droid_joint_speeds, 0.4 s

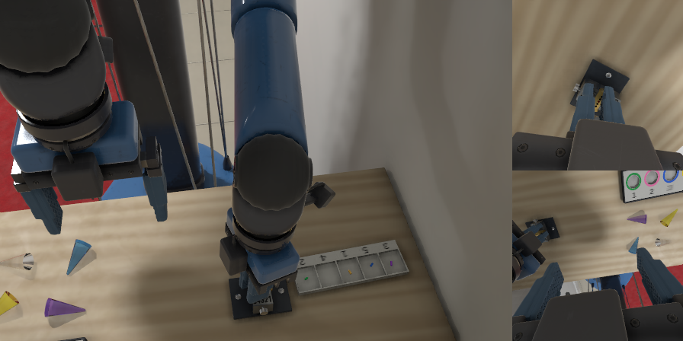R joints -26 24 93 0 -117 26, 533 -6 1034, 0 0 -100, 0 -100 0, 94. L joints -7 15 73 5 -85 -66, 543 141 846, 3 -9 -100, -95 -30 0, 12. Torso joints 803. Camera 842 97 1445, -63 10 -77, 15 99 0

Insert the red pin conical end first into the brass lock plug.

[0.00, 0.00, 0.00, 0.00, 0.00, 0.00, 0.00, 0.00, -0.01, 0.12, 0.00, -0.10, 0.01, 0.44, 0.000]
